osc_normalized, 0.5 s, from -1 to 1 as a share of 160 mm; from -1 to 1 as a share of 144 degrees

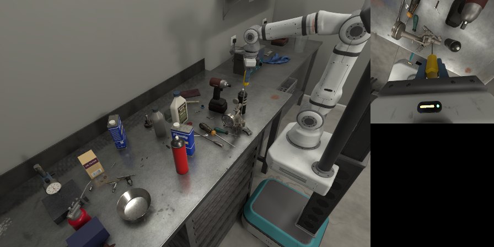R 400 38 312, 4 1 -100, 57 -82 2, 25. Base. Camera -59 950 853, 56 -53 -64, -74 -67 -10

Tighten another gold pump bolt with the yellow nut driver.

[-0.002, -0.005, 0.037, -0.008, -0.001, 0.161, 0.73, 0.000, 0.000, 0.000]
